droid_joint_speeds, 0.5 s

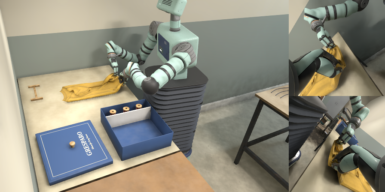R joints 18 18 1 116 114 -131 -7, 382 -156 54, 0 15 -99, 4 99 15, 0, tips 13 35 103, 17 48 105, 4 48 104. L joints 69 45 -80 123 59 -53 46, 358 -20 55, 3 -8 -100, -33 94 -8, 1, tips 13 -34 103, 16 -48 104, 4 -48 104. Torso joints 238. Base. Camera 753 1384 923, -31 -78 -55, -94 32 8

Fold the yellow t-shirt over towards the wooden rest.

[0.38, 0.16, -0.07, -0.16, 0.09, 0.06, 0.24, 1.00, 0.000, 0.000, 0.000, -0.001, -0.002, -0.001, 0.000, -0.002, 0.000, 0.30, 0.11, 0.05, -0.13, 0.45, 0.08, -0.20, 1.00, 0.000, 0.000, 0.000, 0.000, 0.000, 0.000, 0.000, 0.000, 0.000, 0.001, 0.000, 0.000, 0.000]
